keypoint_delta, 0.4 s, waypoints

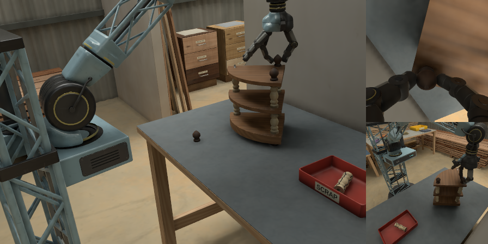R 332 388 1468, 0 100 0, -100 0 7, 28, tips 0 -28 176, 30 125 157, 0 24 178, -30 121 161. Base. Camera 684, -4 39 92, 99 10 0

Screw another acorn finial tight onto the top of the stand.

R500500500480501490520501510t500513496i500491507m500481493r500492506 B500500500
